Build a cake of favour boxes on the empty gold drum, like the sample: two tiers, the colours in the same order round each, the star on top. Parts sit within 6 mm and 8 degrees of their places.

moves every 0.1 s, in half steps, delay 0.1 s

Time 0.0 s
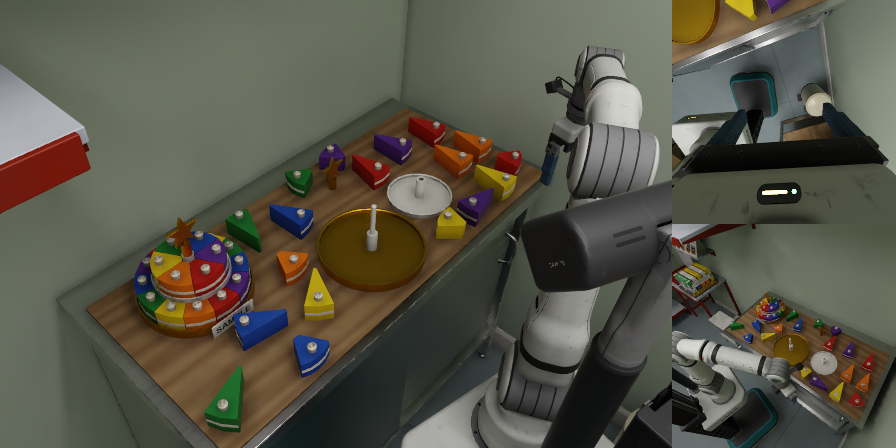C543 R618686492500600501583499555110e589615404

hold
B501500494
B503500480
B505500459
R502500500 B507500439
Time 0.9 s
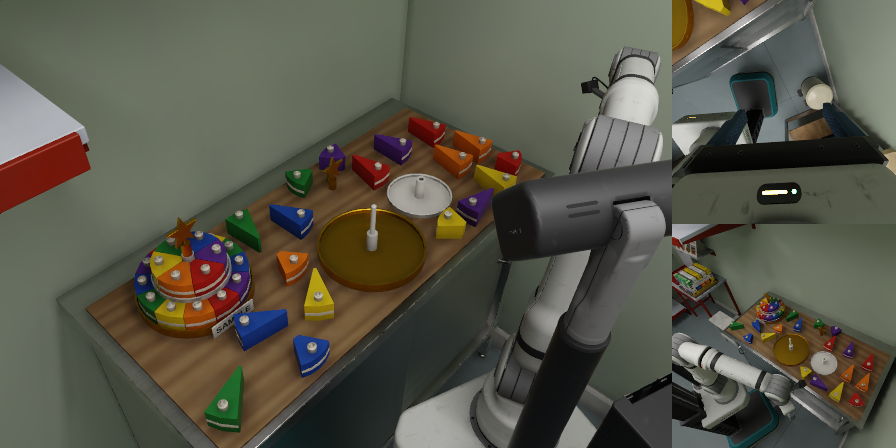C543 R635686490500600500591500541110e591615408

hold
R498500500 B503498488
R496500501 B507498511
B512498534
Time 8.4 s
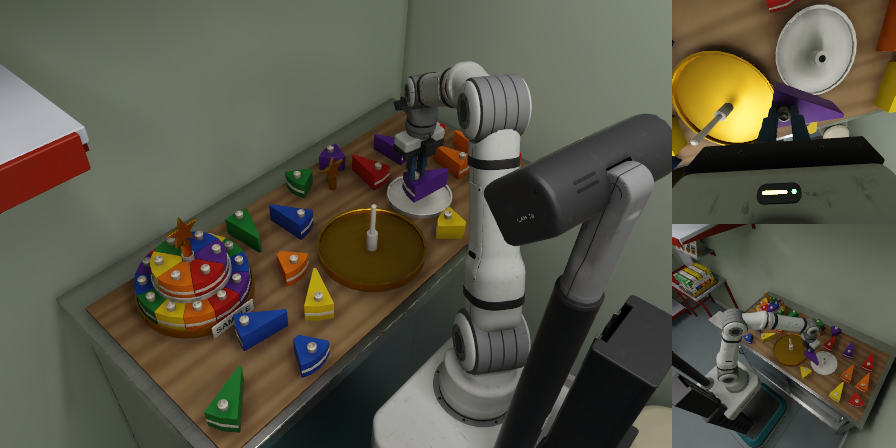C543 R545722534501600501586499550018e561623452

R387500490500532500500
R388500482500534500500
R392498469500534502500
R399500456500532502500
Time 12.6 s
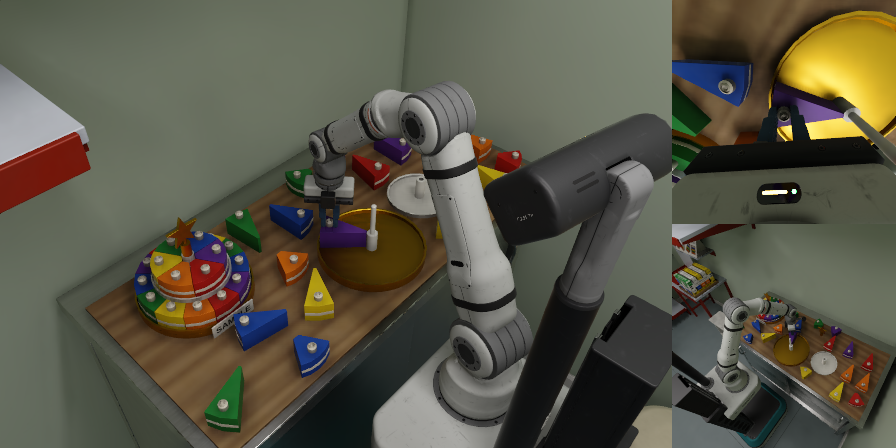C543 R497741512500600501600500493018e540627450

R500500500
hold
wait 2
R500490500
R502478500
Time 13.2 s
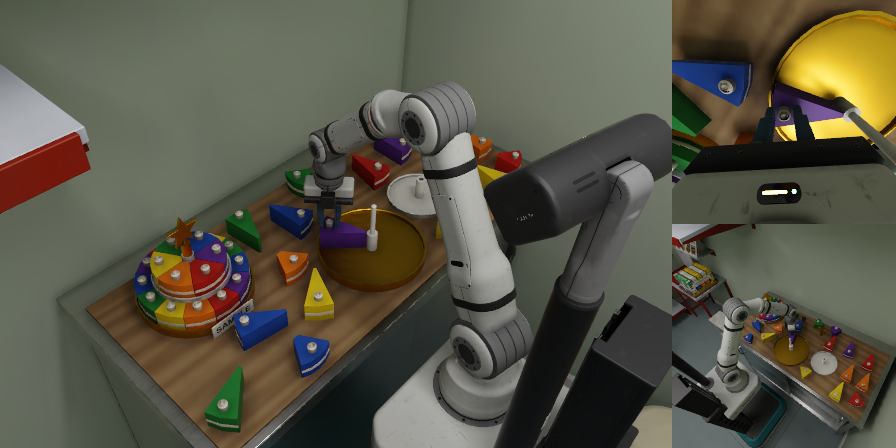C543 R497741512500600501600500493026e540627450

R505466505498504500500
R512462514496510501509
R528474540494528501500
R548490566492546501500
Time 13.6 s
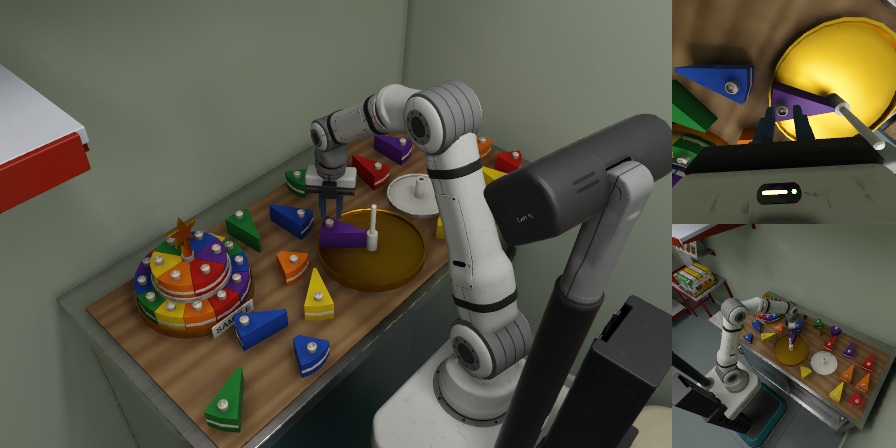C543 R498734514499600499599501487029e542626449

R566500591488564504500
R576502606487574506500
R581500614487580508500
R581502615488580512500
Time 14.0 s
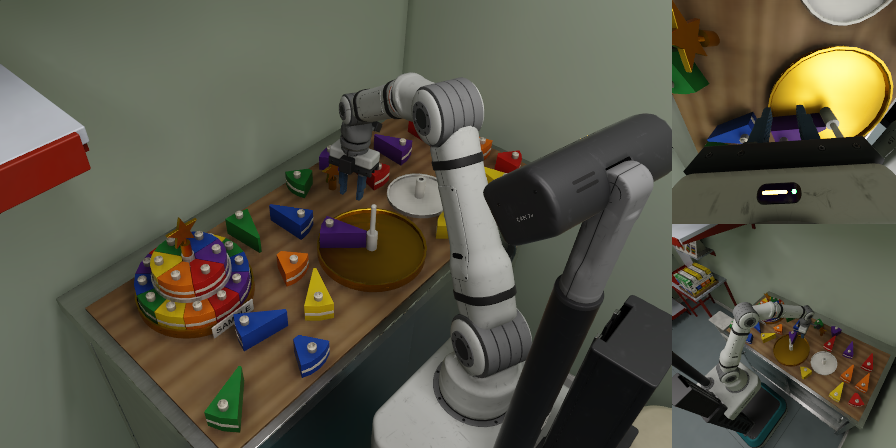C543 R512733533494599492582500443035e546631460

R581502615490580514500
R583500615492580513500
R581500615494580515500
R581500615496580515500
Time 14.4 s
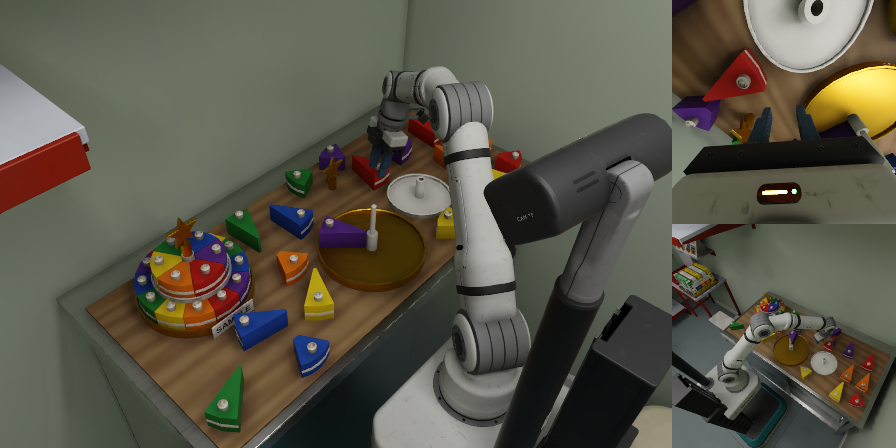C543 R529733558479597492537500407035e555640476

R581502615500580516500
R581500614502580516500
R581500614504582516500
R581500615506582515500
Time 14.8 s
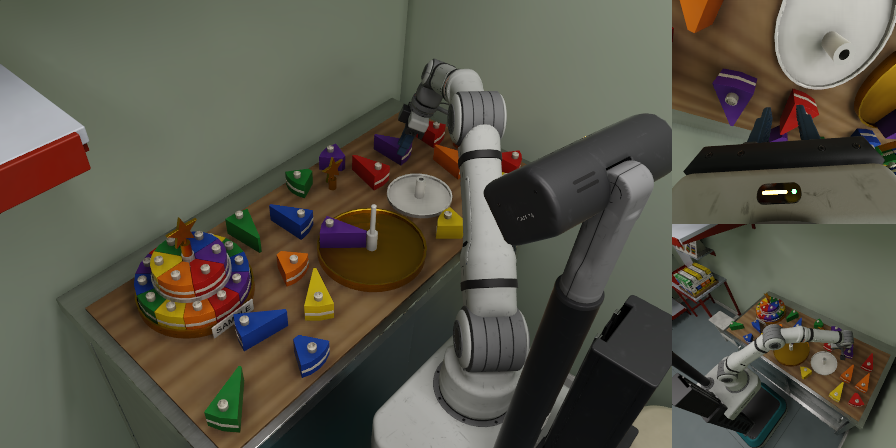C543 R546733582467594507480500402035e566651487

R580500618510580515500
R579500616512580512500
R577500612512578510500
R572500603513572508500
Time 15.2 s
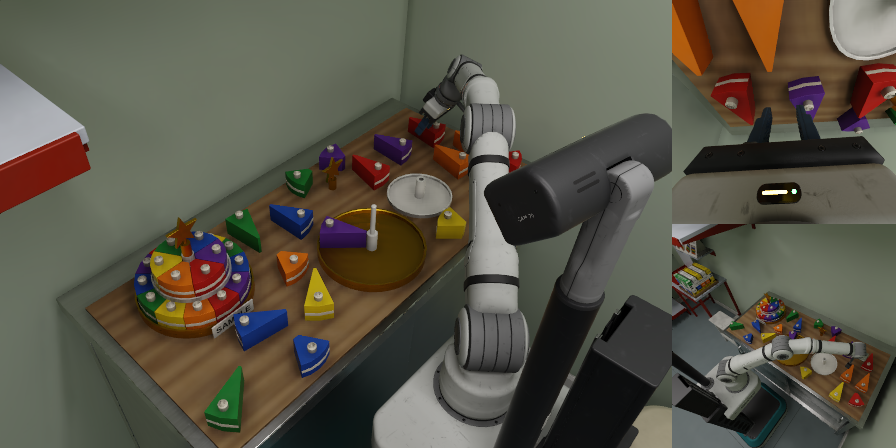C543 R563734606468590531429500429035e575663495

R554500581513556506500
R537498557510540503500
R517498532506522499500
R504500514
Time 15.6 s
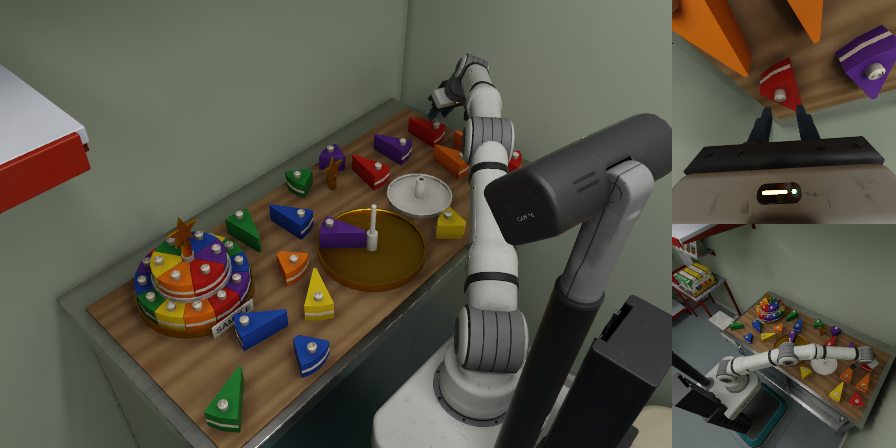C543 R574734621479586547408500460035e578674501

hold
hold
R500500500500500500500
hold
R498508500
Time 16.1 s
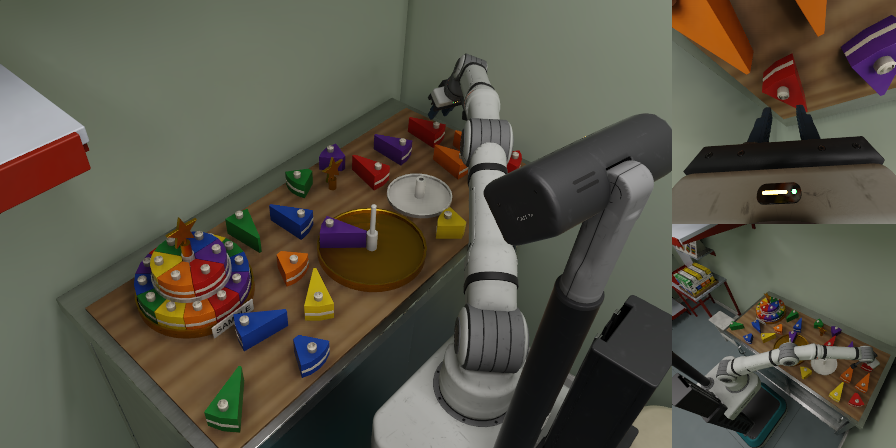C543 R574734622480586548408500461035e578675501

R498520500
R498530500
R498534500
R500530500502500500494
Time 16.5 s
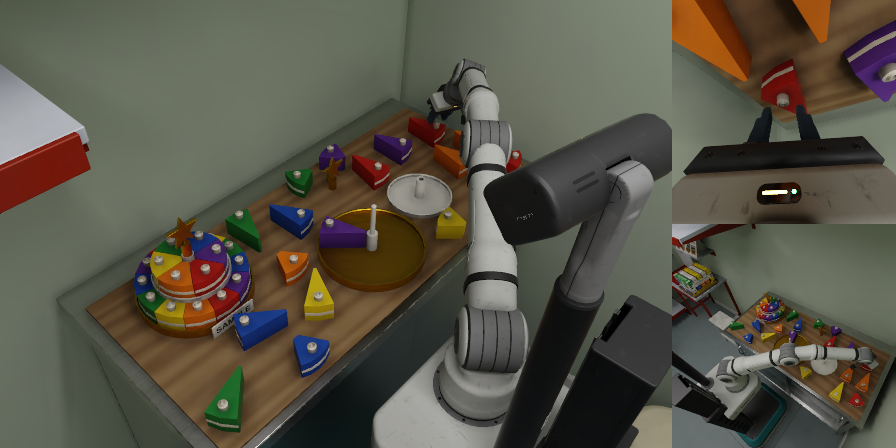C543 R574738622480586548408500461035e578676502

R500520500
R502508500
R500502500
hold
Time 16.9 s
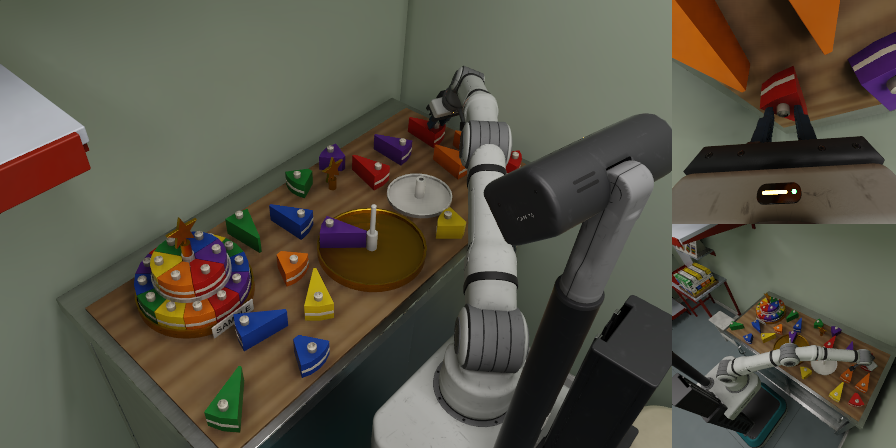C543 R574742622480585548408501461029e577677502

R500500500500500500486
hold
hold
hold
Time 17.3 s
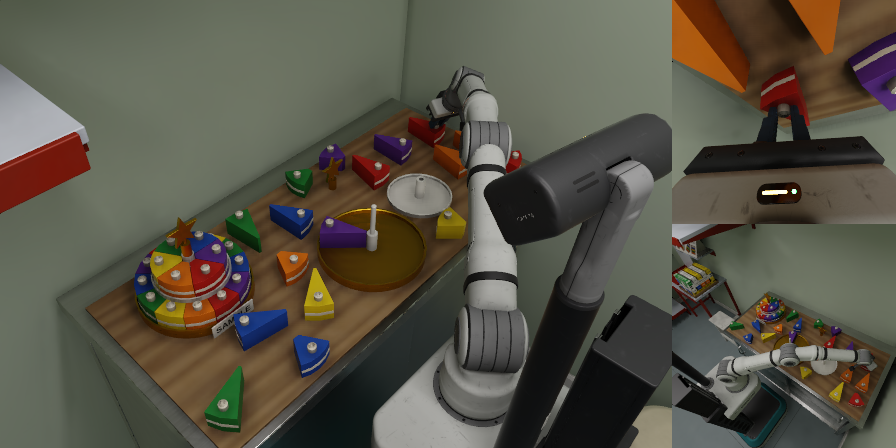C543 R574742622480585548408501461018e577677502

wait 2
R500492500
R497482496500496500500
R490458485500488500500
R480436471500476500500
R462420449500454500500
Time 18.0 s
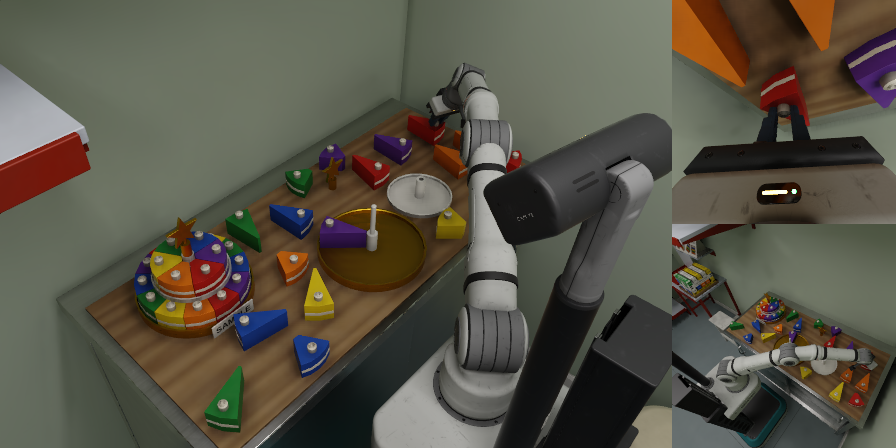C543 R573738621479585548409501458018e577675501

R447420429498436500500
R437438414498424500500
R432460407498418500500
R429482403498414502500
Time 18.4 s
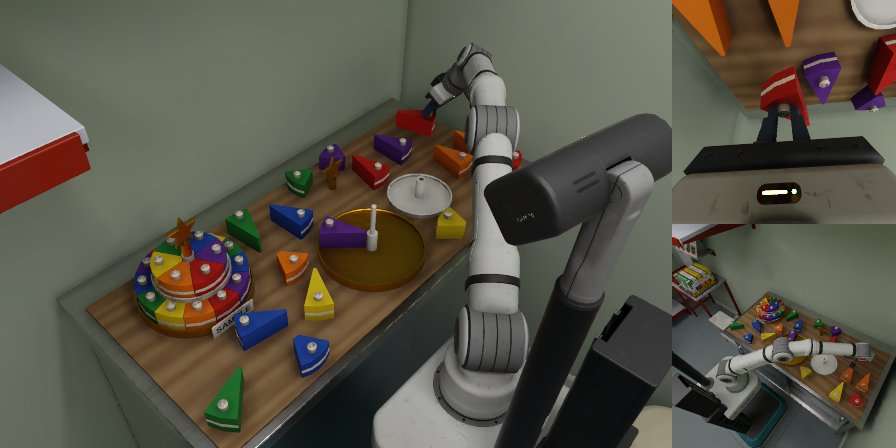C543 R563723607462586535434501425018e577662495

R427494403498414502500
R427500403498414500500
R427500403498414500500
R427500403498414500500
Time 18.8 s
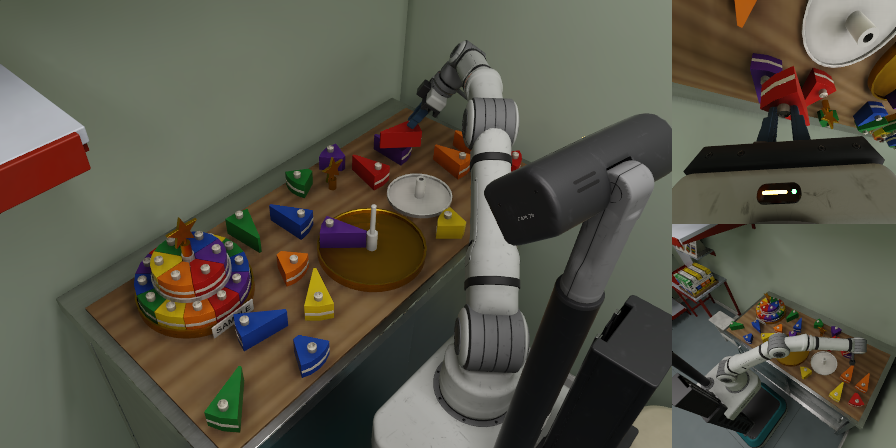C543 R549721588449586507488501401018e574657492

R430500405498414500500
R428500405498414500500
R427502403500414500500
R429502403500412500500
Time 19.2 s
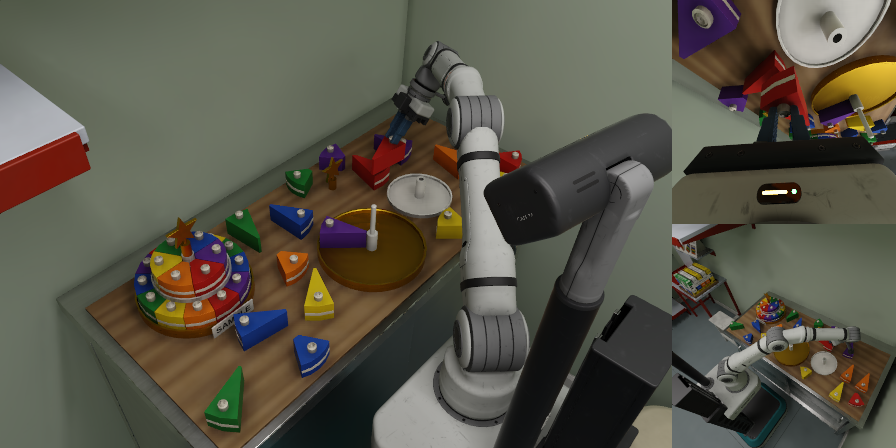C543 R534721568454586476547501412018e565655490

R429500403498414498500
R430500405498414498500
R428500405498414500500
R430498405500416500500
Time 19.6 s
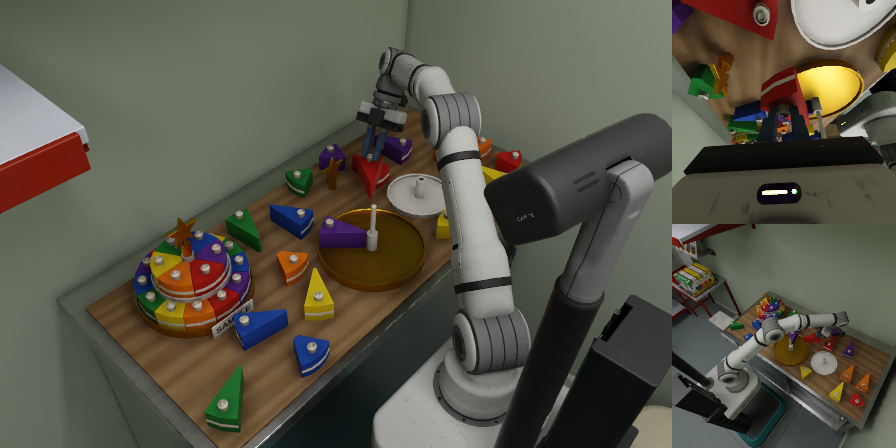C543 R519721548477586455590500456018e552651486

R434498410500420500500
R442498422500430500500
R455500438498444498500
R472500462498466500500
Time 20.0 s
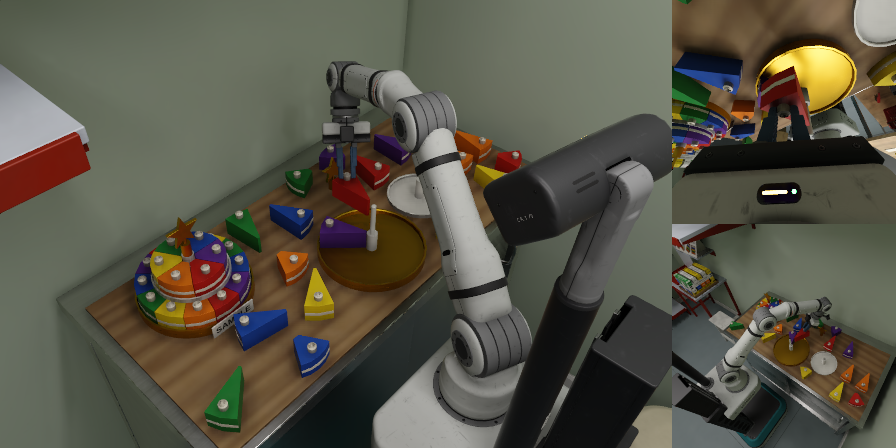C543 R506721530506586450599500512018e539646477

R485500482500484500500
R497508494500494500500
R500516498
R500516500
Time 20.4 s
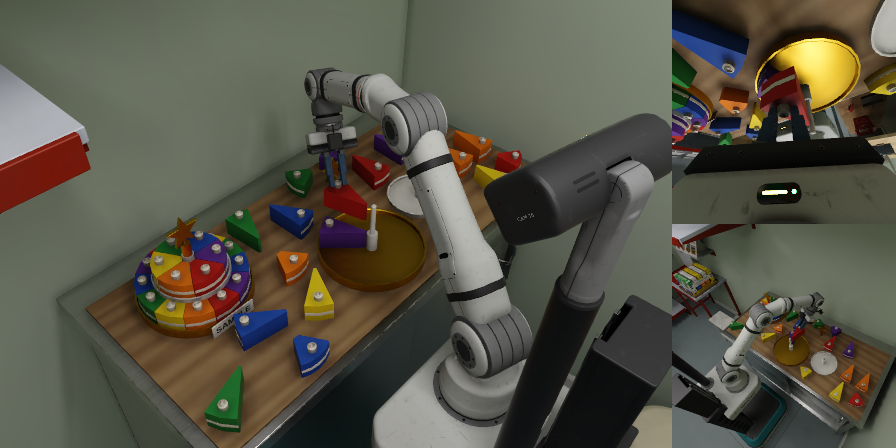C543 R502721524515586451596500529018e535645474

R500508500
hold
R500500500
hold
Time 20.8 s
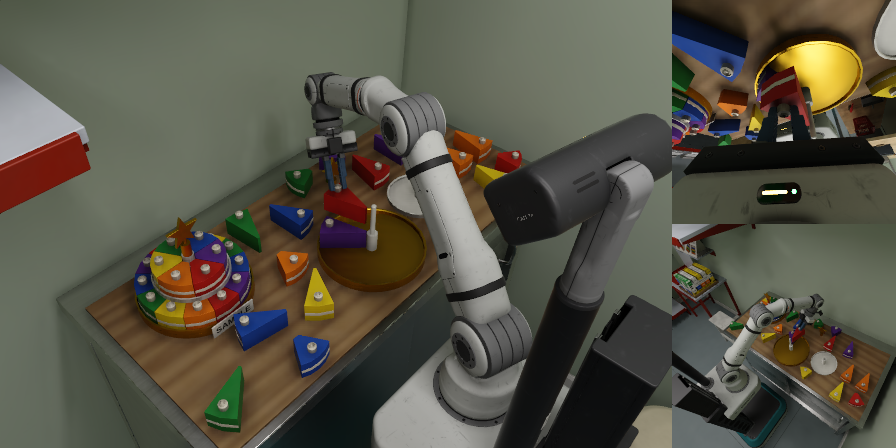C543 R502724524515586451596500528018e535646475

hold
R502508500
R502516500
R504528499
R504534497
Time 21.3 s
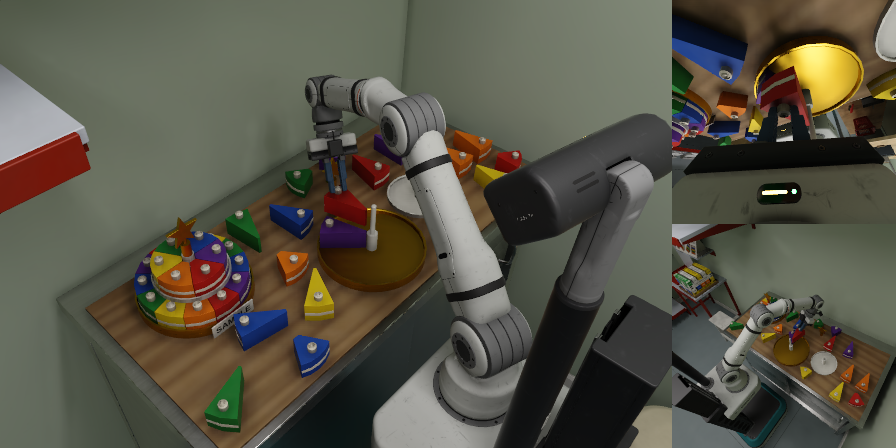C543 R502726524515586451596500528018e535646475

R503536495
R505534493
R505530491
R505526493
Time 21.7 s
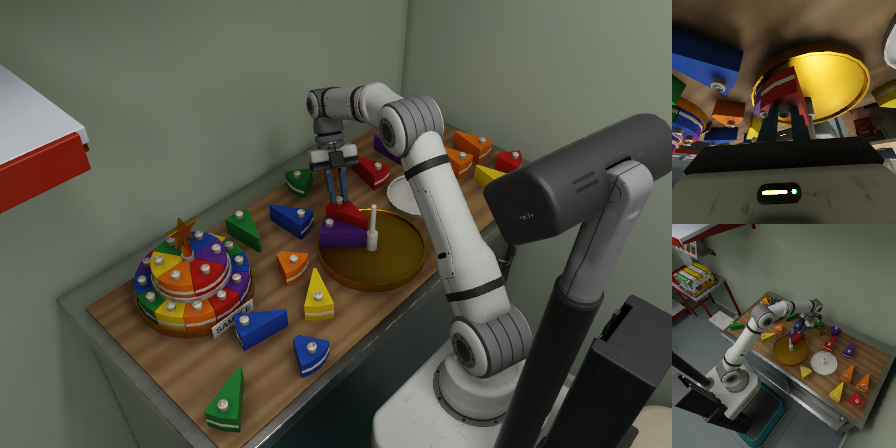C543 R503734523515586451596500528018e534648476

R501524496
R500526498
R500518500
R500508500500500500510
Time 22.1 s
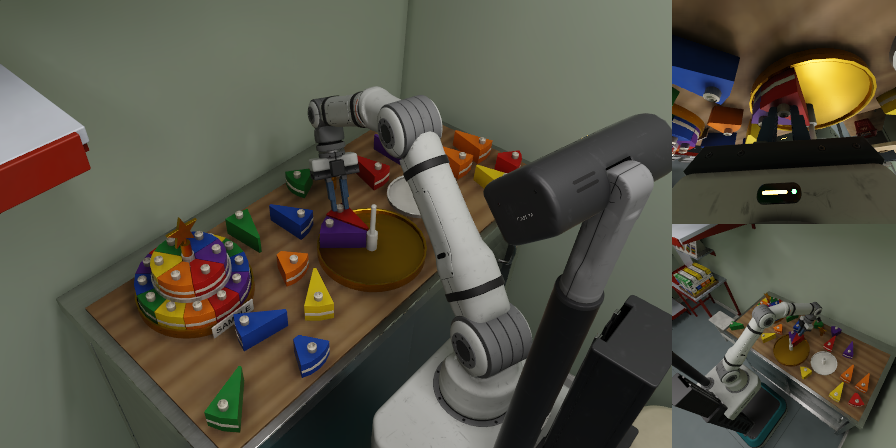C543 R503739523515586451596500528018e534649477

R500502500502500500508
hold
hold
hold
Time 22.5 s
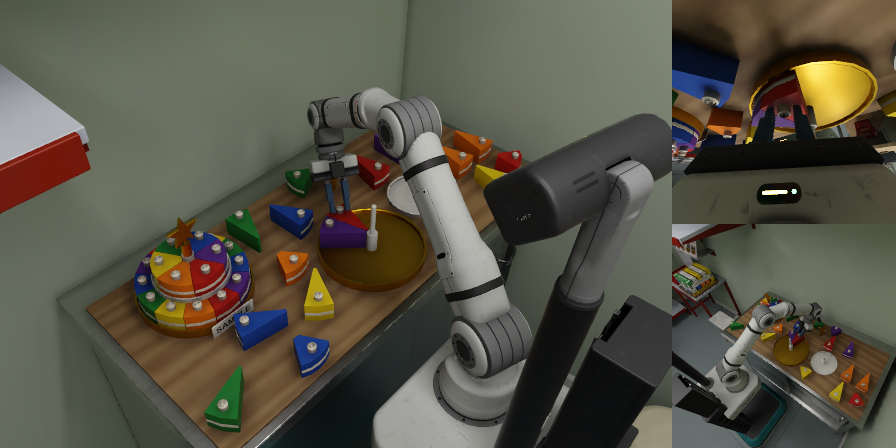C543 R503740523515586452596499528026e533649477

hold
R502490500
R504480501
R514466510502504502500
R525458521504506501509
R548464536508510503500
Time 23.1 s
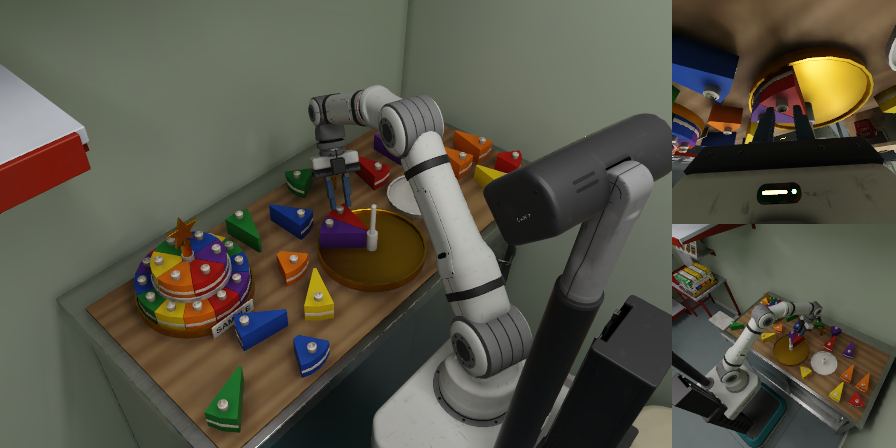C543 R504736523514587452596500528026e535647476

R566482549513512504500
R582494561517516504500
R589498568519516503500
R589500568518518501500
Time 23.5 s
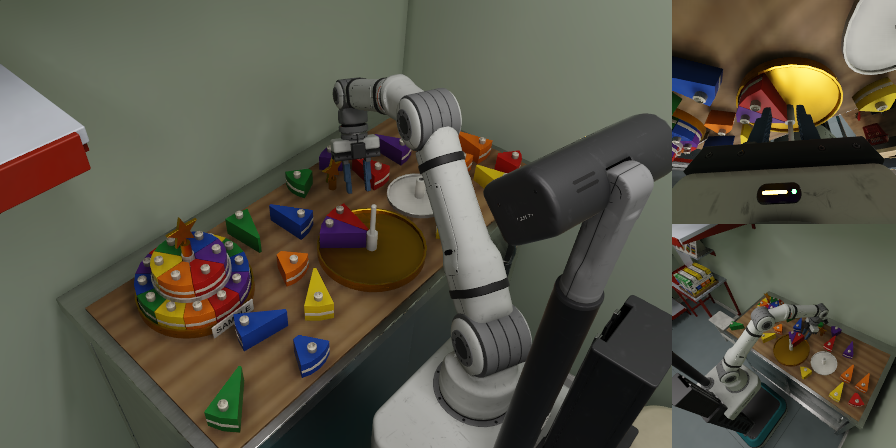C543 R517731533508591458598500519035e543644477

R589500568518518501500
R589500570518518501500
R591500570520516501500
R589500568520516499500
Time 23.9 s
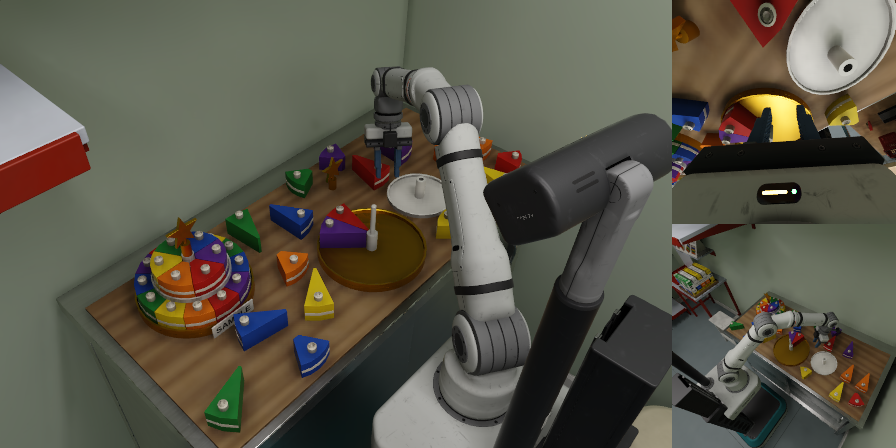C543 R535731548502595470600500506035e553644480

R589500568520518499500
R589500570518518499500
R591500570518518499500
R589500568520516497500
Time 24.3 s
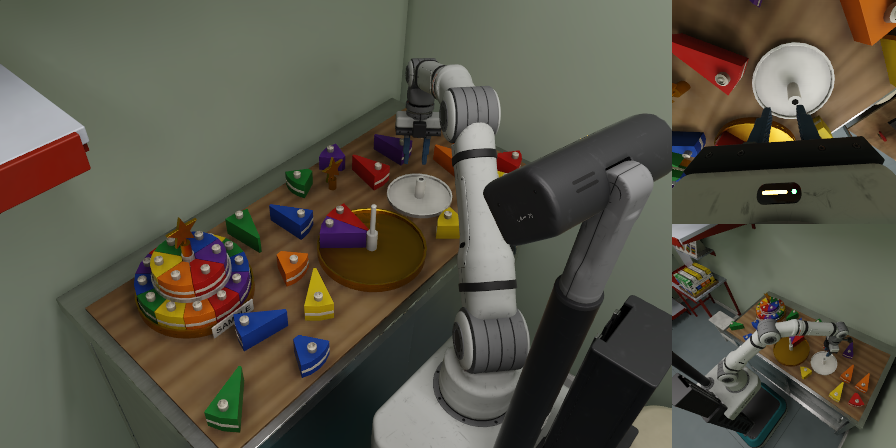C543 R554731562499599483600500493035e563647483

R589500568520516495500
R589500568520518495500
R589500570520518495500
R589500568520518495500
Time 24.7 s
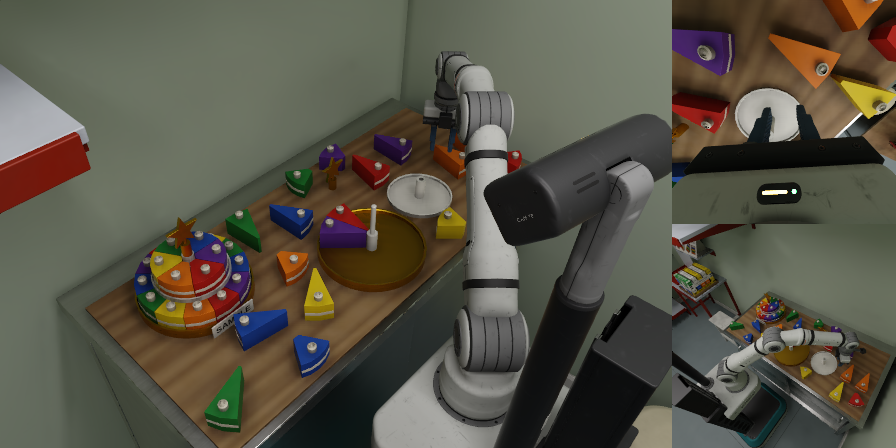C543 R573731577499600497598500481035e571652488

R587500568520518495500
R589500568518518495500
R586500566517516493500
R573500558515514494500
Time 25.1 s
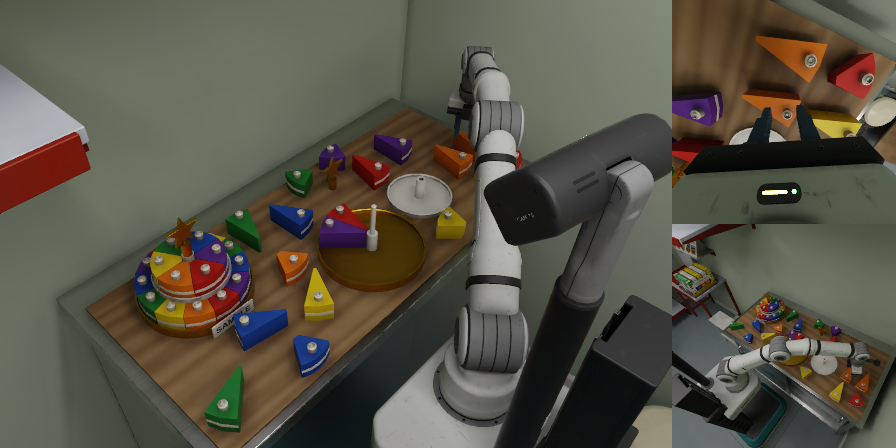C543 R591731591503600509595500468035e579661494

R557502546513512494500
R537512529
R520520515504504499500
R507518505502502500500
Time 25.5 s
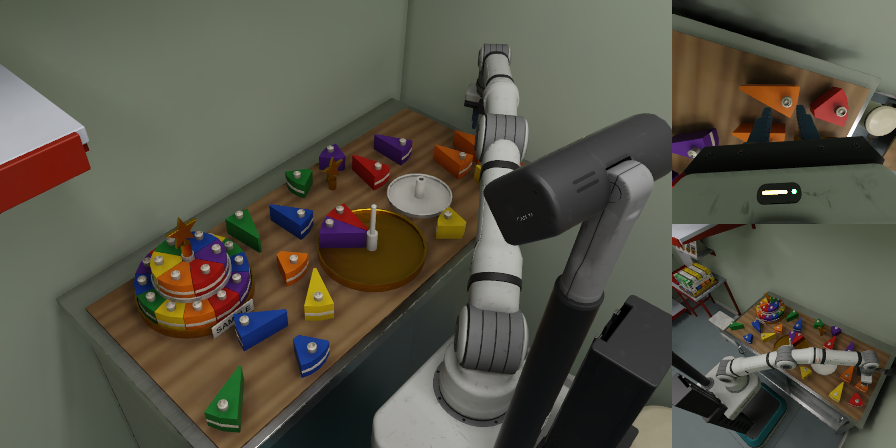C543 R604732601507598517592500461035e584672499

R500508502
R498502500
hold
hold
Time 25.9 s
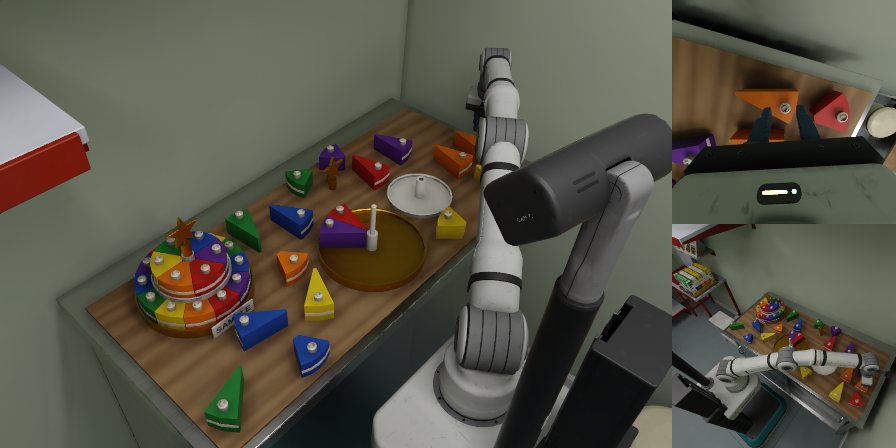C543 R604734602508598518592500460035e585673499

hold
hold
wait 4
R500514498
R500526498
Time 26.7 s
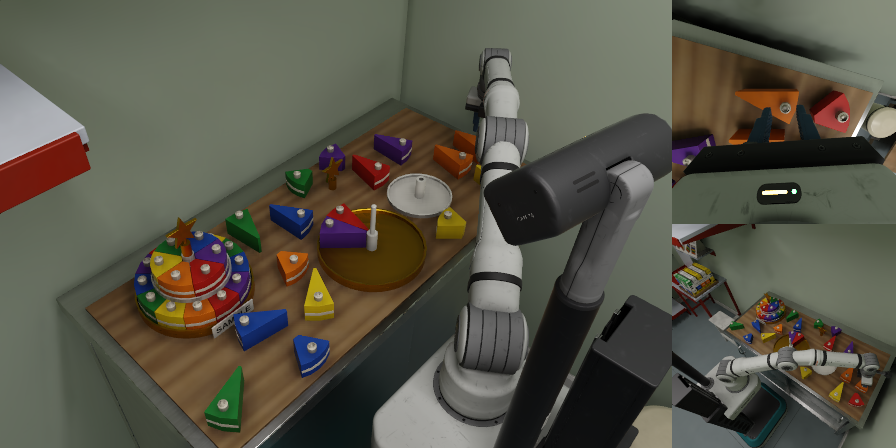C543 R604735602508598518592500460035e585673499

R502534498
R502534500500498500494
R502528500
R500516500
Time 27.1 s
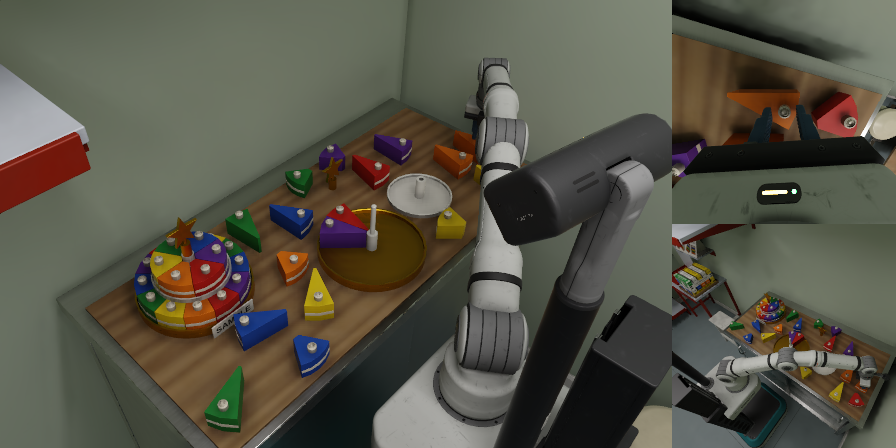C543 R605742601508598518592500461030e585673500

hold
R500500500
hold
R500500500500500500486
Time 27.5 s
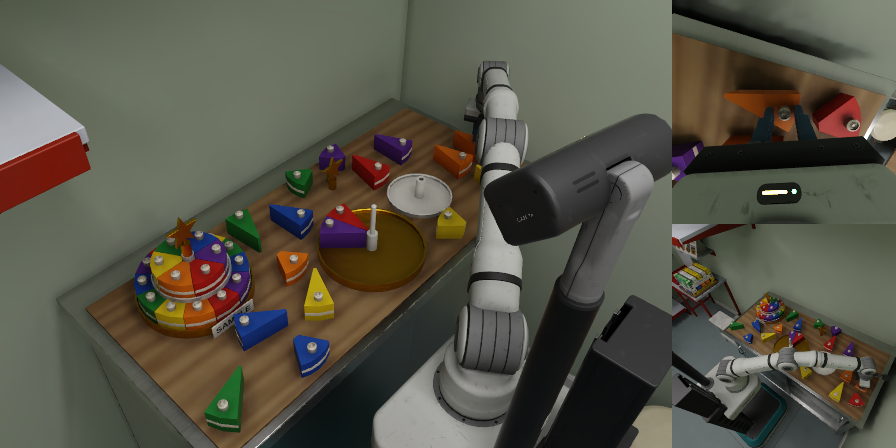C543 R605743601508598518592500461029e585674500

hold
hold
hold
hold
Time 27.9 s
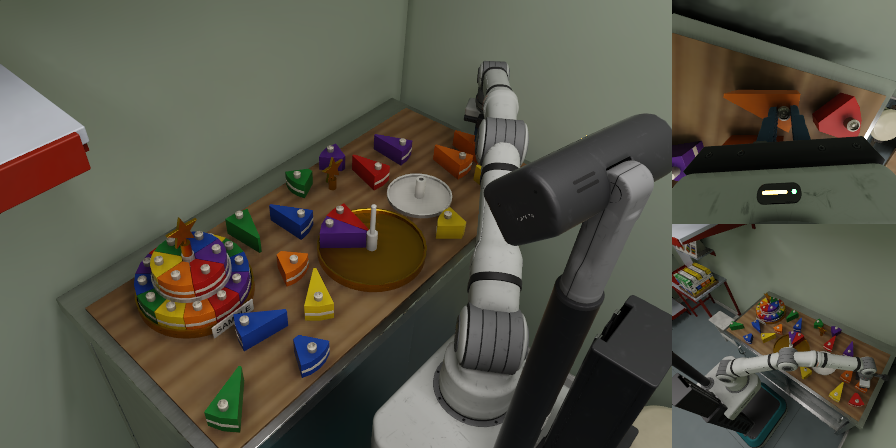C543 R605743601508598518592500461018e585674500

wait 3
R500492500500500500497
R500482498
R495458497500496500500
R486436490500490500497
R466420475500474500500
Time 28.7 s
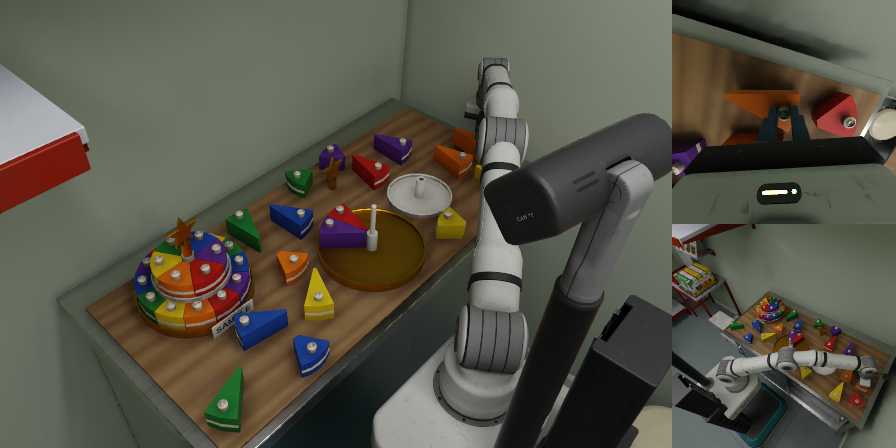C543 R604739601507598518592500462018e585673499

R443418456500454500500
R421436441500436500500
R407460429500424500500
R398482424500416500500
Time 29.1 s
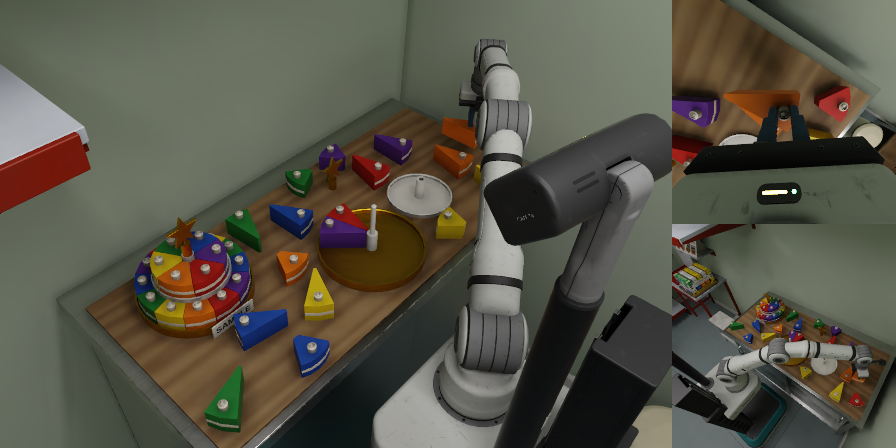C543 R594724593502598520600500491018e580656490

R398492422500414500500
R398498422498414500500
R398500422498414500500
R396500422498414500497
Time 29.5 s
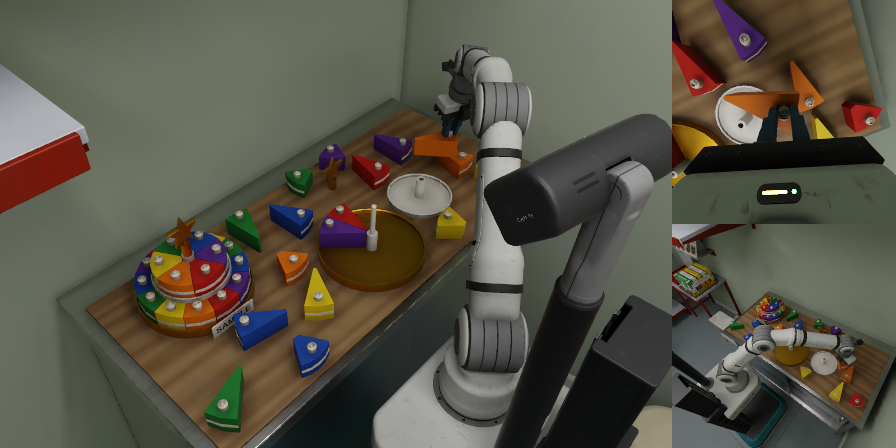C543 R572721577491598518587499549018e573640477

R396500422500414500500
R396500422500414500500
R396498422498414500497
R396498422498414500500
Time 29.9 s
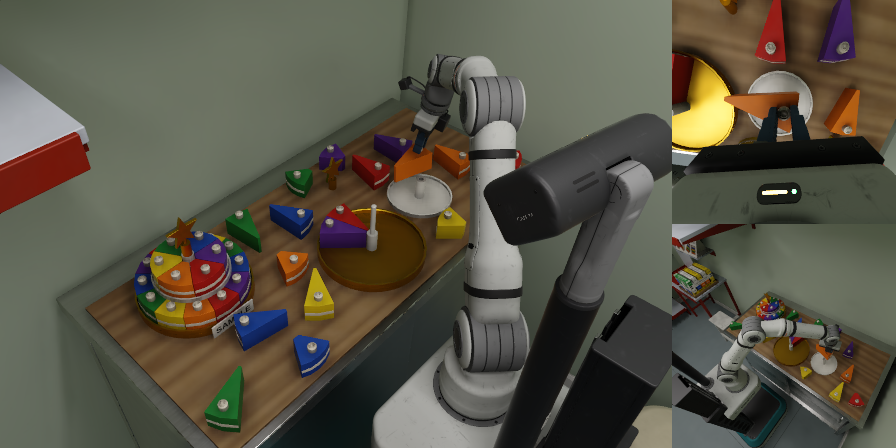C543 R551722560483598510542498591018e566633468

R398500424498414500500
R398500424498416500500
R400500426498418500500
R414498436500428500500
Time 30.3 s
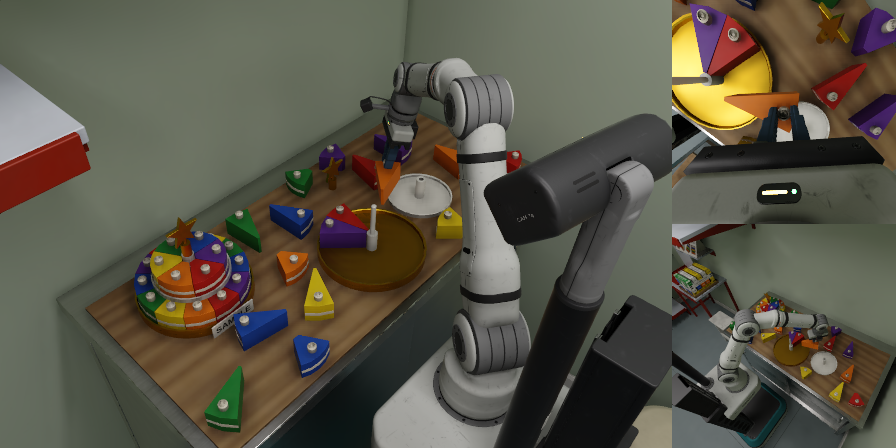C543 R529722544482598497482499598018e558629462

R432498447500442502500
R457500468500464502500
R478502485498482500500
R493508495
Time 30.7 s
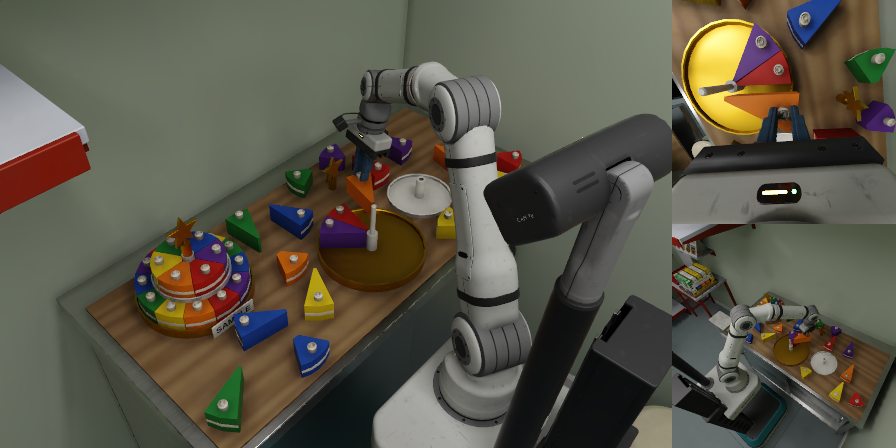C543 R514722533484598491443499582018e552628458

R500516500500498500500
R502514500
R500508500
R500504500
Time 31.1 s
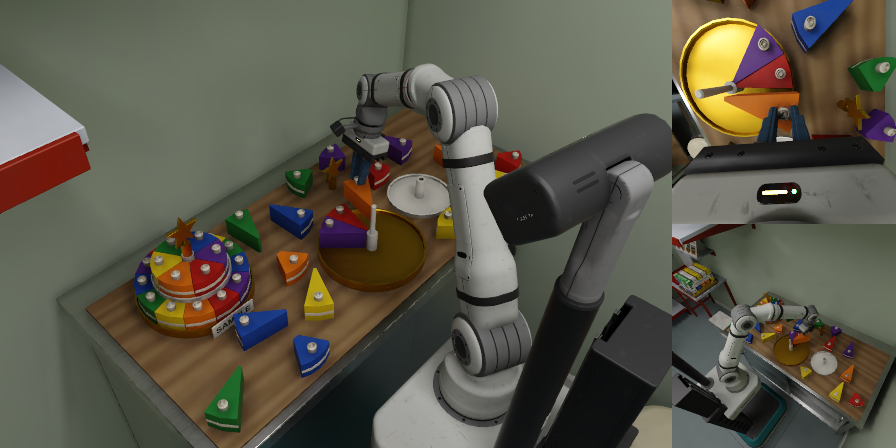C543 R514724532485598490440499580018e551629459

hold
hold
hold
R502506502495506507500
